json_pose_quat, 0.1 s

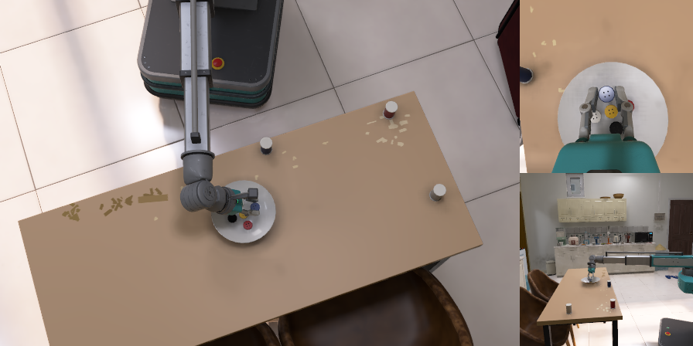R 856 271 804, -16 66 -73, 97 23 -1, 24. Camera 1360 360 2656, -31 -4 -95, -13 99 -1
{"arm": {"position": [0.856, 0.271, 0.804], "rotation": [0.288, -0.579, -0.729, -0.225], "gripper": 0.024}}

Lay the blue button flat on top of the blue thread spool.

{"arm": {"position": [0.855, 0.270, 0.820], "rotation": [0.287, -0.580, -0.729, -0.224], "gripper": 0.019}}
